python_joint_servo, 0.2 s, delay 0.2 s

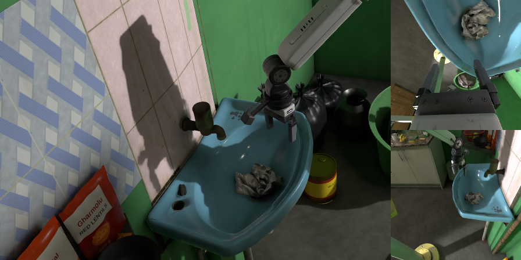R joints 6 38 92 -1 49 -28, 611 -54 1002, 2 -1 -100, 39 -92 2, 68. Camera 932 809 1786, -9 -78 -62, -94 27 -19
arm.servo_j([0.102, 0.671, 1.600, -0.016, 0.852, -0.489])
arm.gripper.move(0.068)

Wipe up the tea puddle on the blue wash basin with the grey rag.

finish()
